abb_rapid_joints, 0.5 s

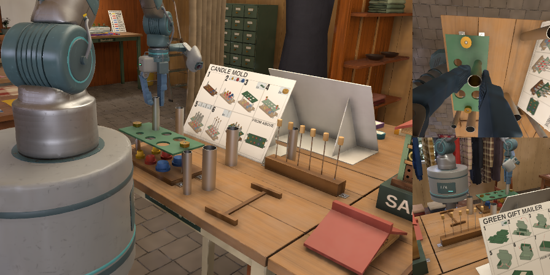R joints -57 38 102 0 40 137, 333 464 194, 0 -1 -100, 98 17 -1, 23. Torso joints 283. Base. Camera 60 -791 522, 31 89 -33, 95 -32 3
MoveAbsJ [-56.8,37.9,101.9,0.0,40.5,136.8], vmax, fine, tool0;
g_MoveTo 22.8;
Set_torso [283.0];
Set_base [0.0,0.0,0.0];

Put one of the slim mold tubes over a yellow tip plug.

MoveAbsJ [-56.8,42.4,102.3,0.0,35.5,136.8], vmax, fine, tool0;
g_MoveTo 0.7;
Set_base [0.0,0.1,0.0];
